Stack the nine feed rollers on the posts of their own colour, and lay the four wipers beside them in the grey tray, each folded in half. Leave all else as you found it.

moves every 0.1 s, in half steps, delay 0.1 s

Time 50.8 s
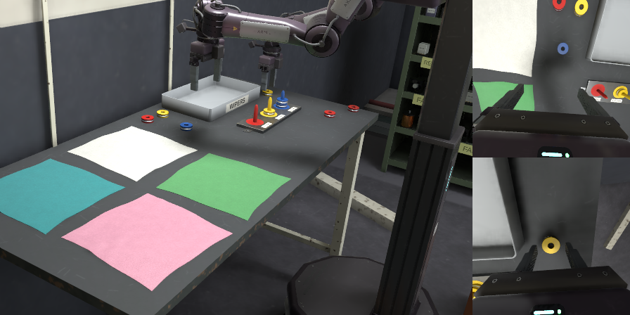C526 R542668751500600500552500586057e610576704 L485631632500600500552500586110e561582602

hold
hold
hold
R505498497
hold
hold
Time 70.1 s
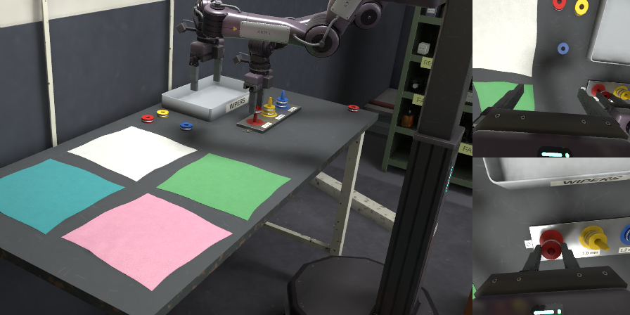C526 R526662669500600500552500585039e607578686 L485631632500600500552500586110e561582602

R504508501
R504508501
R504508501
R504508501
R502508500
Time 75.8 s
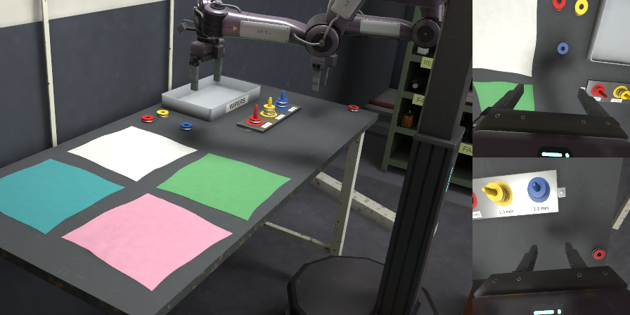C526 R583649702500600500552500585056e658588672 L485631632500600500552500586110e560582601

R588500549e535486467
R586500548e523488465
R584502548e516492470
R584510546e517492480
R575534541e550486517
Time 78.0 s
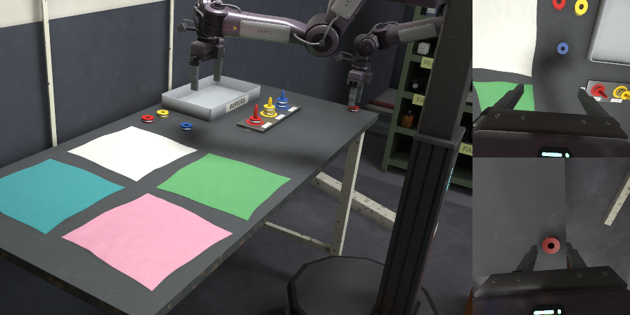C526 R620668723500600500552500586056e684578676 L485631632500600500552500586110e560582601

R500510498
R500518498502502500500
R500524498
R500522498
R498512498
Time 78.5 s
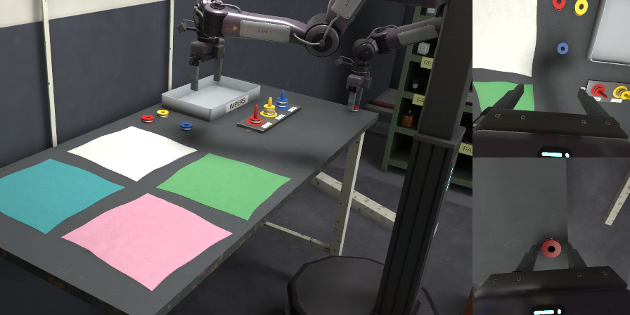C526 R620673722500600500552499585056e684578678 L485631632500600500552500586110e560582601

R500504498
hold
hold
R502498498500500500474
hold
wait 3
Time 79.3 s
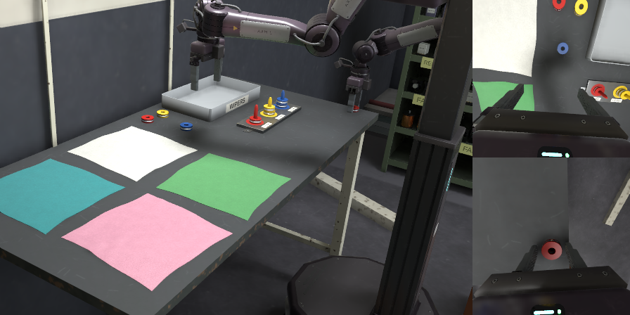C526 R620674722500600500552500585056e684578679 L485631632500600500552500586110e560582601

hold
hold
hold
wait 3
Re505498521
Re509494536
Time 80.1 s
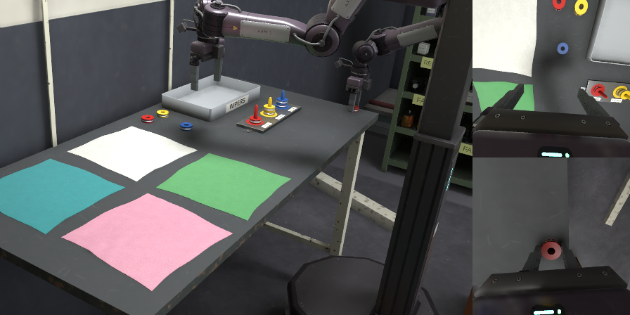C526 R620674722500600500553500585040e684578679 L485631632500600500552500586110e560582601

R500496500
R500486500
R500468498
R501446496
R497426495
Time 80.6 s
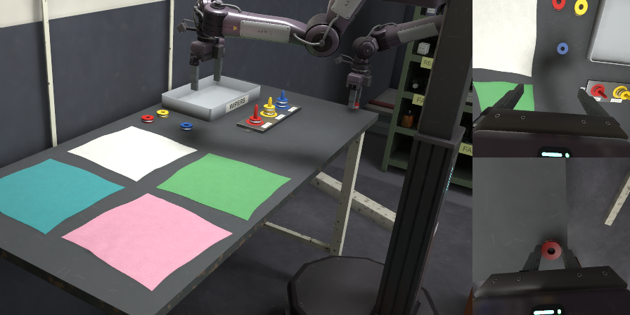C526 R620669722500600500552500585040e686577682 L485631633500600500552500586110e560582602

R487412490
R470416482e424536437
R448436468e403538444
R427460458e405530456
R416482452e435518485
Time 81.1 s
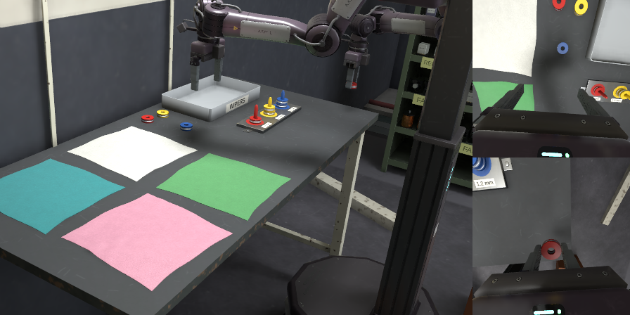C526 R611649717500600501553499585040e673583667 L485631632500600500552500586110e560582602

R414494450e464512511
R416498448e472512524
R416498448
R414500450
R414500450
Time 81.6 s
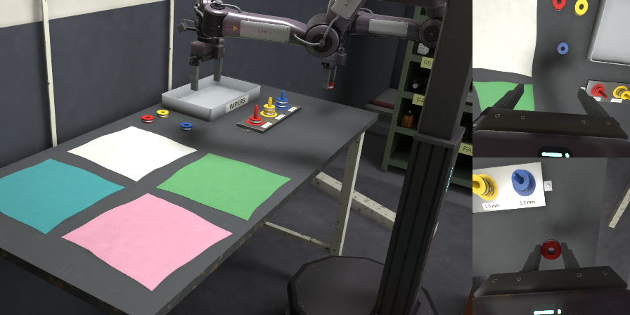C526 R587648704501600501552499585040e661587669 L485631632500600500552500586110e560582602

R414498450498500502500
R414496450
R414498448500500502500
R416498450
R418498452
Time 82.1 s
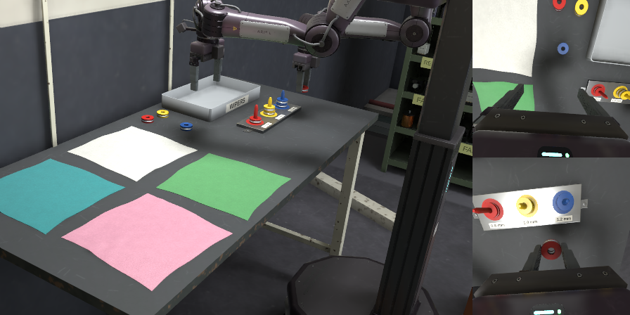C526 R563648690500600500552500585040e647589677 L485631632500600500552500586110e560582602

R416496450
R416496450
R414498450
R416498450
R422502453e412470512
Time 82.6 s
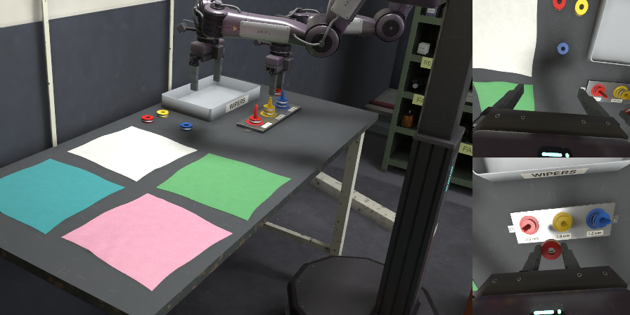C526 R539649676500600500553499585040e627587682 L485631632500600500552500586110e561582602

R435514461e419466513
R454522471e438470514
R480524487
R498518498
R506510501
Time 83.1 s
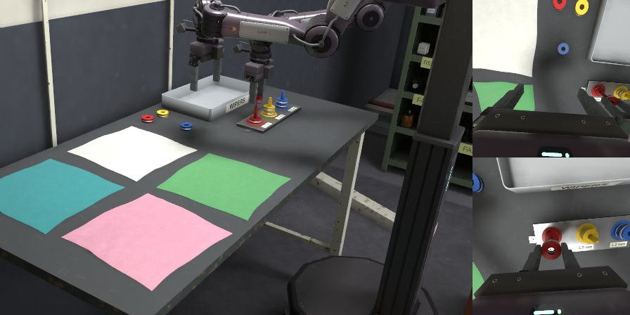C526 R525654669500600500552500585040e609580685 L484631632500600500552500586110e561582602

R504500501
hold
hold
hold
hold
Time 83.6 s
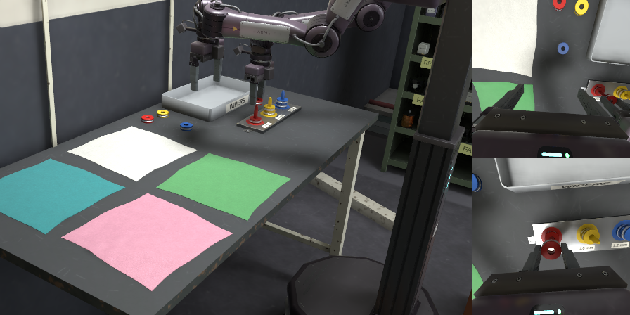C526 R526655669500600500553500585040e609580685 L485631632500600500552500586110e561582602

R506498503
hold
hold
R502496500
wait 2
R504500501
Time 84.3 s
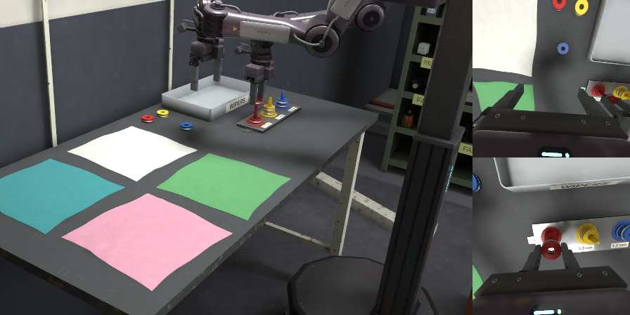C526 R526654669500600500552500585040e609580685 L485631632500600500552500586110e561582602

R504504501
R504508501
R504508501
R502508500
R502508500
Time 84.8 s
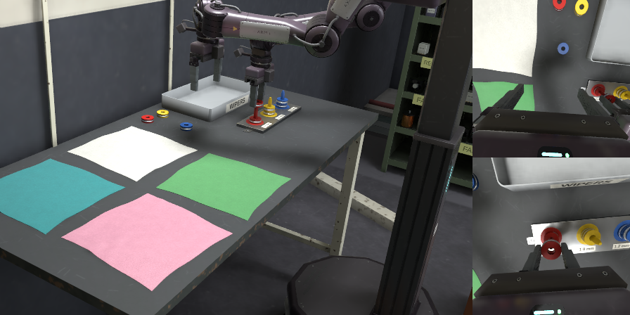C526 R526657669500600500552500585040e609580686 L485631632500600500552500586110e561582602

R502508500
R504508501498498500500
R504508501
R504508499500500500500
R504510501
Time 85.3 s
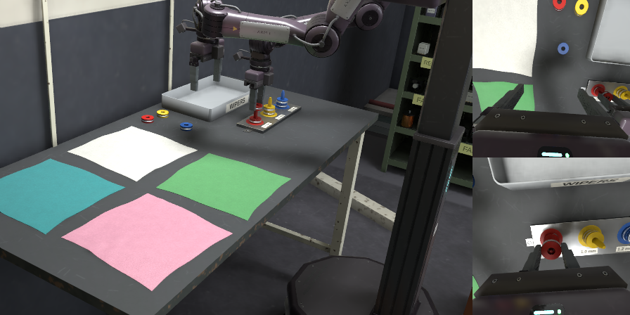C526 R526660669500600499552500586040e608579686 L485631632500600500552500586110e561582602

R502510500
R502508500
R502508500
R504508501
R504508501
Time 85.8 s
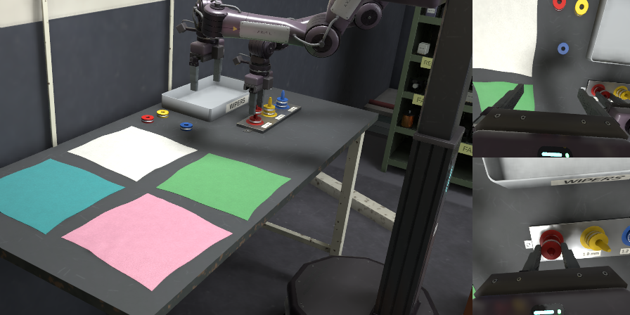C526 R526663669500600500552500585040e607578686 L485631632500600500552500586110e561582602

R504508503
R502508500
R502510500
R504510501
R504508501
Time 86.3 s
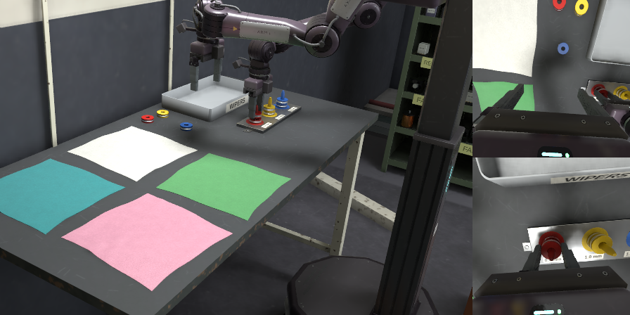C526 R526666669500600500552500585040e606578686 L485631632500600500552500586110e561582602

R504504501
hold
hold
R504498501500500500517
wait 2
R502498500
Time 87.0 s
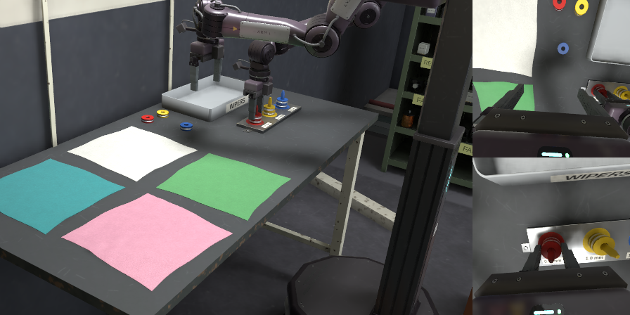C526 R526667669500600500552500585040e605578686 L485631632500600500552500586110e561582602

hold
hold
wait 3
Re482486512
Re471476520
Re467472520
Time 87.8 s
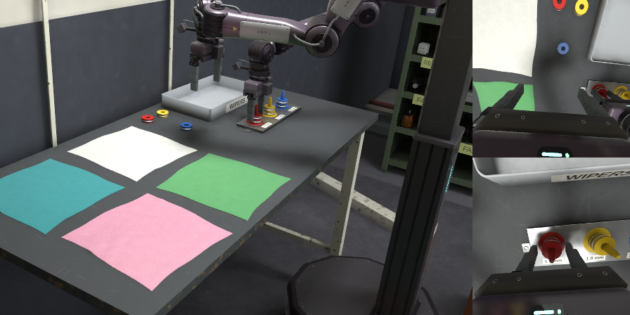C526 R526667668500600500552500585057e604577687 L485631632500600500552500586110e561582602

Re468472516
Re466472511
Re467470507
Re467468505
Re467468502
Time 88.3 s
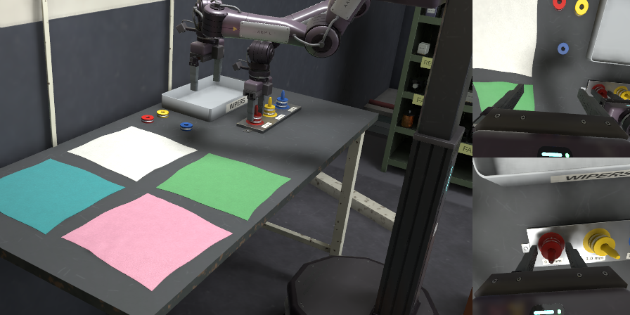C526 R526667669500600500552500585057e596570691 L485631632500600500552500586110e561582602

Re470470498
Re473470494
Re475472494
Re475472490
Re477474491
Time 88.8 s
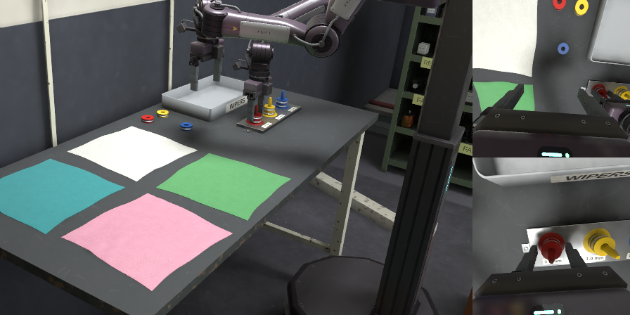C526 R526667669500600500552500585057e589563692 L485631632500600500552500586110e561582602

Re481476489
Re484478488
Re484478488
R504494503e487480494
R504482501e491484509
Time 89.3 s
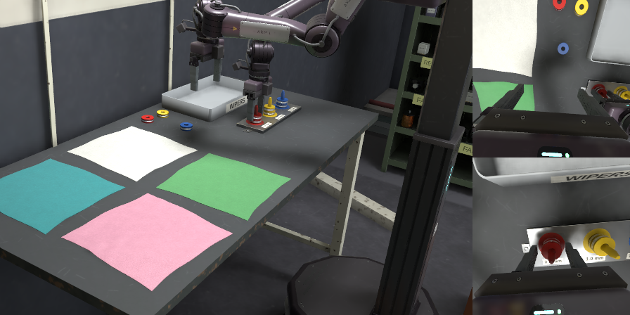C526 R526668669500600500552500585057e585557691 L485631632500600500552500586110e561582602

R506466501e494484525
R506444501e496478542
R507424505e498470554
R516412514e505466567
R530416530
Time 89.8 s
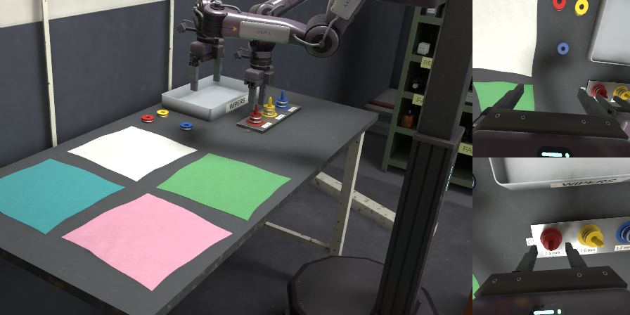C526 R526656669500600500552500585057e584551701 L485631632500600500552500586110e561582602

R549438553
R563460569
R570474576500500500500
R572482575e560484575
R570484574e563480569
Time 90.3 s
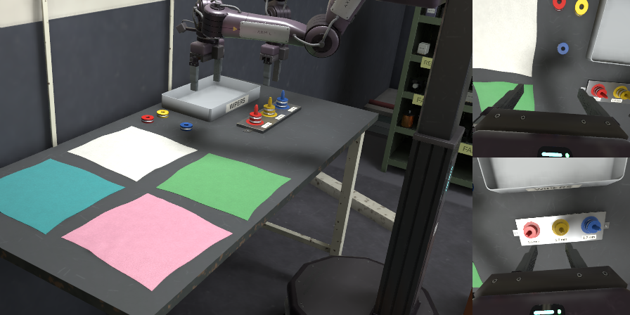C526 R539641684500600500552500585057e595546725 L485631632500600500552500586110e561582602

R568482576e568480564
R570480576e573478559
R570480574
R570482574
R568482574
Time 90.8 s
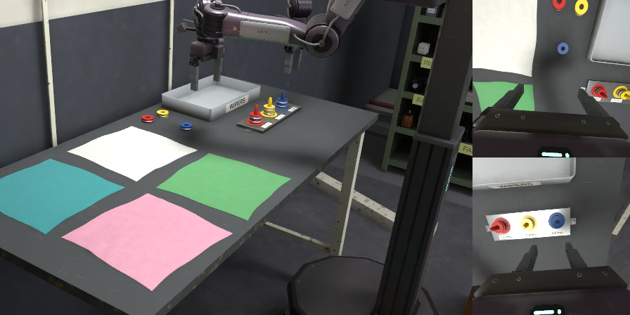C526 R558636705500600500552500585057e615540743 L485631632500600500552500586110e561582602

R568482574
R568482574
R568482574e580466521
R567482572e575466514
R560484563e566472507
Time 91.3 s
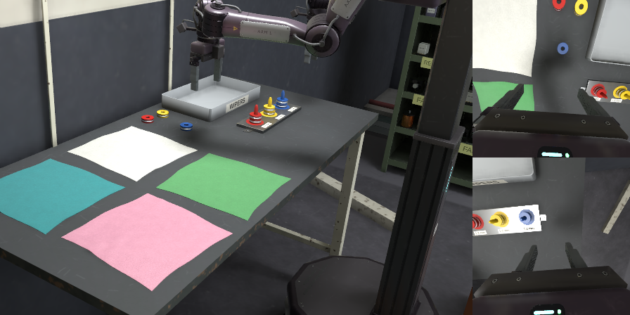C526 R577631726500600500552500585057e639532752 L485631632500600500552500586110e561582602

R547488551
R532490533
R518494517
R507496505
R502498500
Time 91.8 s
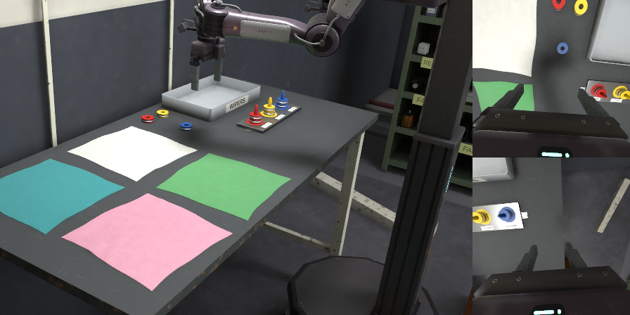C526 R588628738500600500552501585057e653527753 L485631633500600500552500586110e560582601

hold
hold
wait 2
R501498494
R499498494
hold
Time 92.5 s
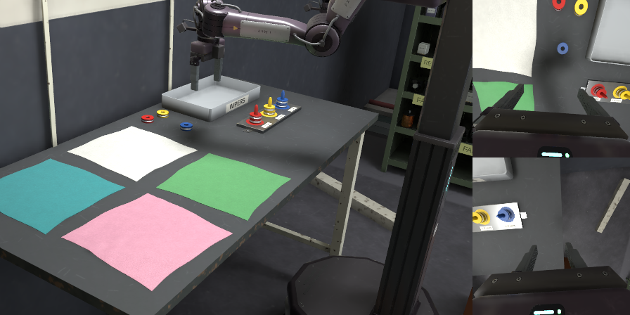C526 R588628738500600500552500585057e653526753 L485631633500600500552500586110e561582601

hold
hold
B504500500
B514501500
B525502499
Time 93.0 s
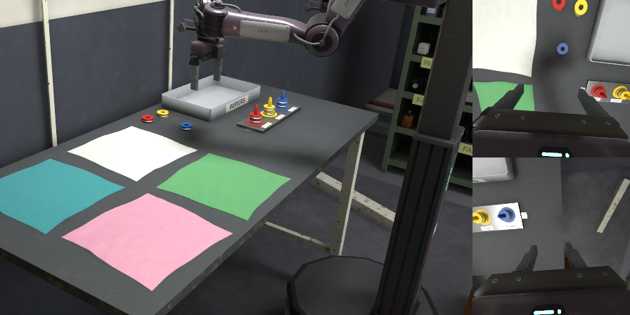C526 R587628738500600500552500585057e652527753 L484631633500600500552500586110e560582602

B533503499
B538504500
B541504500
B539503499
B533503499
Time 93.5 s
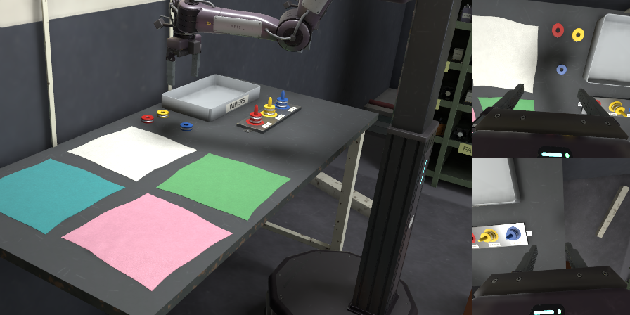C526 R568628748500600500552500585057e636527761 L465632642500600500552500586110e543581609

B524502499
B514501500
hold
hold
hold
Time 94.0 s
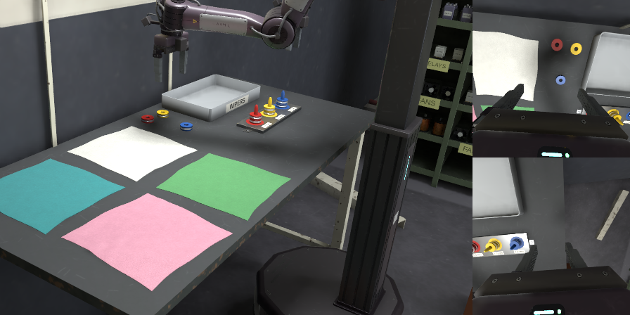C526 R561628752500600500552500585057e627526766 L458631646500600500552500585110e534582615

hold
hold
hold
hold
hold
